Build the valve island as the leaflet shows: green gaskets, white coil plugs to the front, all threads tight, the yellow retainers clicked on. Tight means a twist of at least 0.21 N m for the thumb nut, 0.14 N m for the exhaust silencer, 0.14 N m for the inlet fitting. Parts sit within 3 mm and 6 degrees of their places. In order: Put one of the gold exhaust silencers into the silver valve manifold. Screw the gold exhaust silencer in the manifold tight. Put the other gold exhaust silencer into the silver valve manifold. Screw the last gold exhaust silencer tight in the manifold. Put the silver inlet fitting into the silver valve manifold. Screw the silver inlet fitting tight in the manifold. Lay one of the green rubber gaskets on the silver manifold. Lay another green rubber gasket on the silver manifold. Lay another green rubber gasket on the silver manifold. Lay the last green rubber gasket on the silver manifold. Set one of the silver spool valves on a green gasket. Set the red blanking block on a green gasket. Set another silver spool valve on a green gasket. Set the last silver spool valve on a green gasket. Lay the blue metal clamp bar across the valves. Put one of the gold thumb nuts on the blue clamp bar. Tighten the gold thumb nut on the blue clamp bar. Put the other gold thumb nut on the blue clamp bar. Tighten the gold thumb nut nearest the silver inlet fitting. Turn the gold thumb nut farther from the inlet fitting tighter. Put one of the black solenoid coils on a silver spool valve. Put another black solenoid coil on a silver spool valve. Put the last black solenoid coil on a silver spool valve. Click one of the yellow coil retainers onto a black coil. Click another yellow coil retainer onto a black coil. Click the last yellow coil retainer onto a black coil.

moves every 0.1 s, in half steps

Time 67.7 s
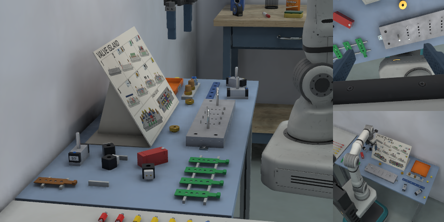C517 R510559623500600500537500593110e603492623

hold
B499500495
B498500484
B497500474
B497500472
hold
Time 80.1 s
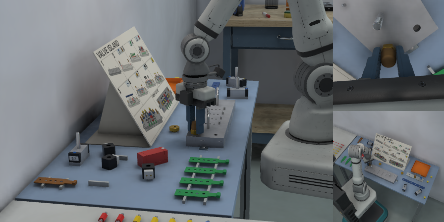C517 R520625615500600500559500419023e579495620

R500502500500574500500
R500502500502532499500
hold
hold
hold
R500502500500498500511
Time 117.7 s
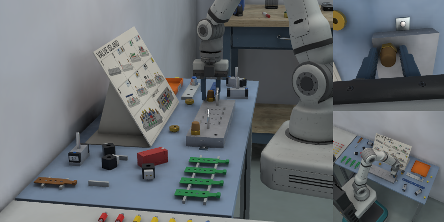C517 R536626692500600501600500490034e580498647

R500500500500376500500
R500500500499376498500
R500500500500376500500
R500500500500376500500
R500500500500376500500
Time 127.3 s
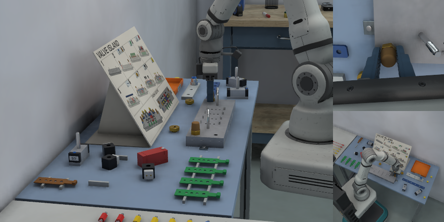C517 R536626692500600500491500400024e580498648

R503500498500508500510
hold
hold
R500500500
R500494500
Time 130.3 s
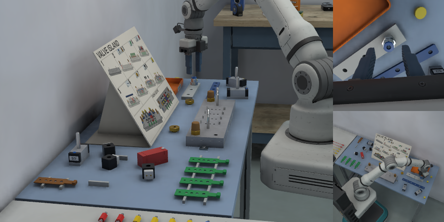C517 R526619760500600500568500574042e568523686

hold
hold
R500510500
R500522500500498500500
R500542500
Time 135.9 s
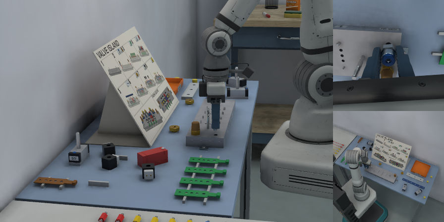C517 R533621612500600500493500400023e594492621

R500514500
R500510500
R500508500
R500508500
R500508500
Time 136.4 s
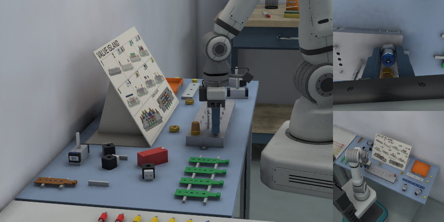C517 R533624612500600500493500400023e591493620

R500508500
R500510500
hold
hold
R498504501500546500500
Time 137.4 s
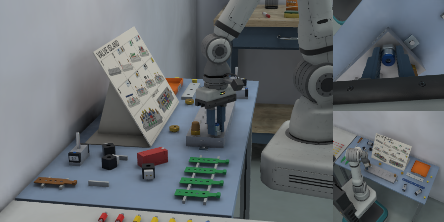C517 R534625611500600500416500445023e590493620

R498502501501620502500
R498502501501620502500
R500502503501622502500
R501502502501622502500
R501502502501622502500
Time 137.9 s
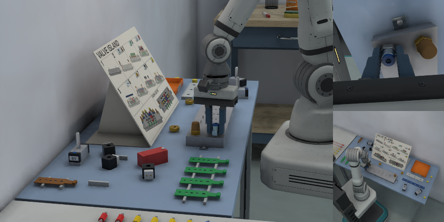C517 R533625611500600500411500545023e590493620

R501502502501620502500
R501502502503620500500
R501502502502622499500
R501502502501622502500
R501502502501620502500
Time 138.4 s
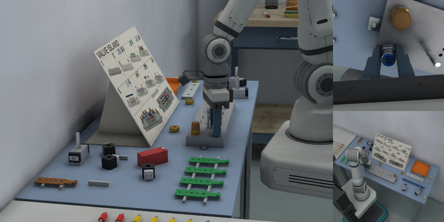C517 R533625612500600500495500600023e590493620

R503502500500620500500
R502502499500622500500
R502502499500622500500
R502502499500620500500
R502502499500620500500
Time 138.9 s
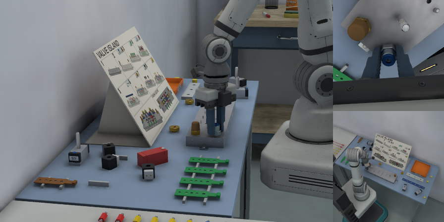C517 R533625612500600500583500555023e589493620

R502502499500622500500
R502502499500622500500
R502502499500622500500
R499502498500620500500
R499502498500620500500
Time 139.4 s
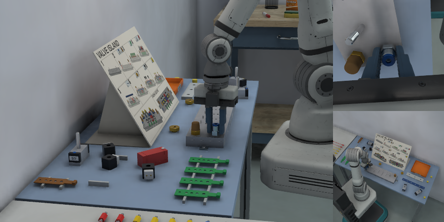C517 R534625612500600500589500455023e589493620

R499502498501622502500
R499502498501614502500
R499502498500574500500
R499502498500532500500
hold
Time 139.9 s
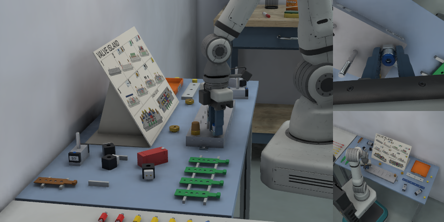C517 R534625612500600500535500406023e589493620

hold
R499502498500500500511
hold
hold
hold
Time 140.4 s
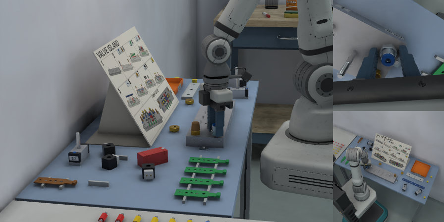C517 R533626611500600500535500406034e589493620

R500498500500492500500
R500498500500452500500
R498500501500408500500
R501500502500382500500
R500500500500376500500
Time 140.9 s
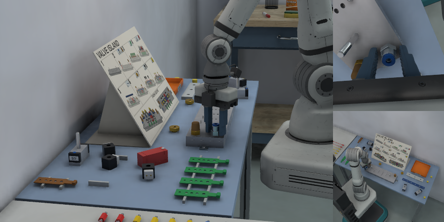C517 R534625612500600500584500445034e589493620

R500500500500374500500
R500500500500374500500
R500500500500376500500
R500500500500376500500
R500500500500376500500
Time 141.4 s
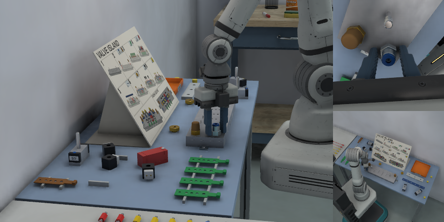C517 R533626612499600500587500550034e589493620

R500500500500376497500
R500498500502376499500
R500500500500374500500
R501500502500374500500
R500500500499376498500
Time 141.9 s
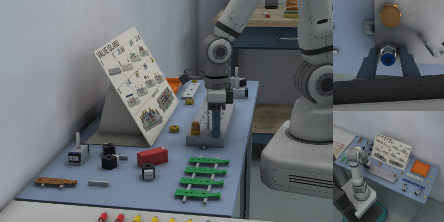C517 R534625612499600500496500600034e589493620

R499500498500376497500
R500500500500376500500
R500500500500376500500
R501500502500376500500
R500500500500376500500
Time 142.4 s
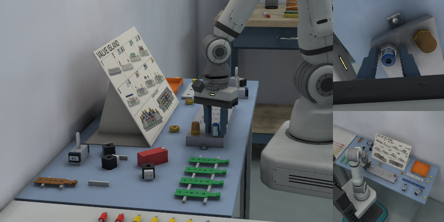C517 R533626612500600500410500543034e589493620

R500500500500376500500
R500498500500374500500
R500500500500374500500
R500500500500376500500
R500500500500384500466
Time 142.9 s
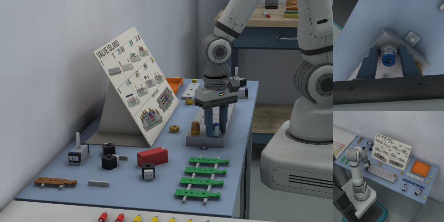C517 R534626612500600500420500440034e589493620

R500498500500424500500
R500500500500468500500
R500500500
hold
hold
R500500500500508500500
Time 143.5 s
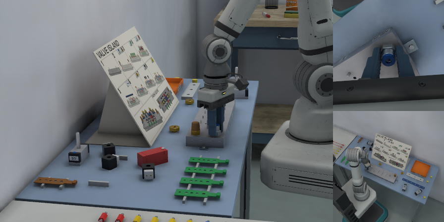C517 R534625612500600500436500423023e589493620

R500500500500550500500
R500500500500594500500
R500500500500618500500
R500500500500624500500
R500500500500626500500
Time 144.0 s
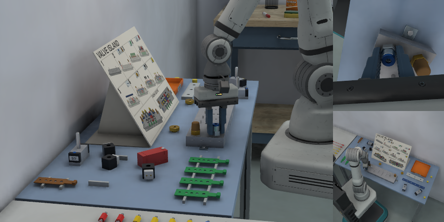C517 R533625612500600500401500487023e589493620

R500500500500624500500
R500500500500624500500
R500500500501624502500
R500500500501626502500
R500500500500626500500
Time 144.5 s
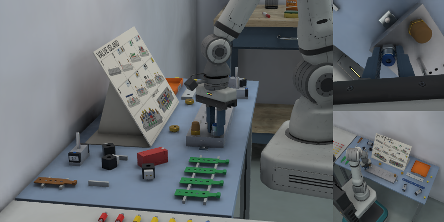C517 R533625612500600500443500582023e589493620

R500500500500624500500
R500500500501624502500
R500500500501624502500
R500500500500624500500
R500500500500624500500
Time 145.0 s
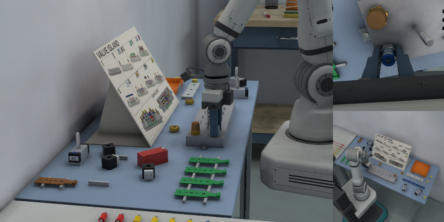C517 R533626612500600500546500589023e589493620

R500500500500626500500
R500500500500626500500
R500500500500626500500
R500500500500624500500
R500500500500624500500
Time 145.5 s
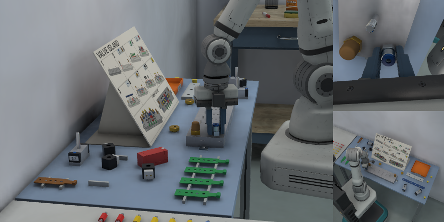C517 R533626612500600500600500500023e589493620

R500500500500624500500
R500500500502626499500
R500500500502626499500
R500500500501616502500
R500500500501576502500
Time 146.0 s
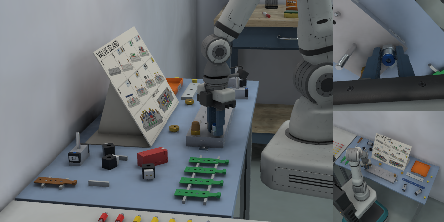C517 R534626612500600500547500412023e589493620

hold
R500500500500506500500
hold
hold
hold
R500500500500500500511
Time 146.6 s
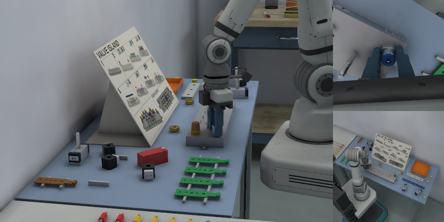C517 R534626612500600500534500406023e589493620

hold
hold
hold
R500500500500474500500
R500500500502426499500
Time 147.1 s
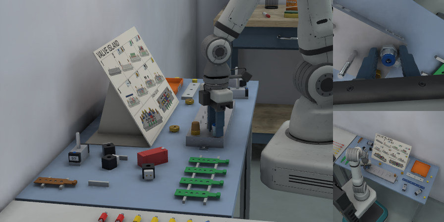C517 R534626612500600500540500408034e589493620

R500498500502390499500
R500498500500378500500
R500500500500376500500
R500500500499376498500
R500500500499374498500
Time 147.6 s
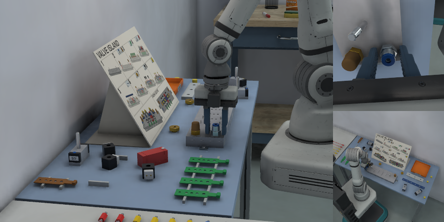C517 R533626612500600501599500486034e589493620

R500500500499376498500
R500500500500376500500
R500500500500376500500
R500500500500374500500
R500500500500374500500
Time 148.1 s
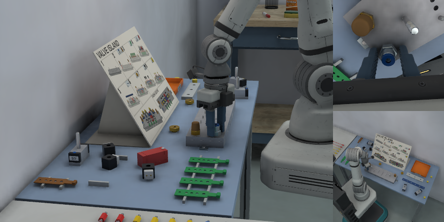C517 R534626612500600500558500582034e589493620

R500500500500376500500
R500500500500376500500
R500498500502376499500
R500498500502376499500
R500500500499376498500
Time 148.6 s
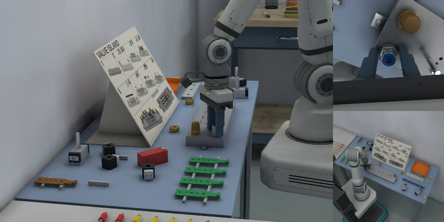C517 R533625612500600501455499589034e589493620

R500500500499376498500
R500500500500374500500
R500500500500374500500
R501500502500376500500
R498500501500376500500
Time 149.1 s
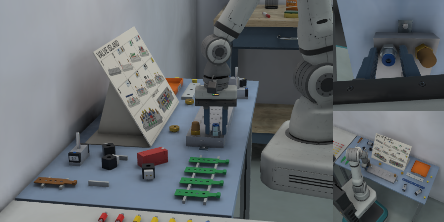C517 R533626612500600500400500501034e589493620

R500500500500376500500
R500500500500376500500
R500500500500402500466
R500498500500448500500
R500498500500484500500
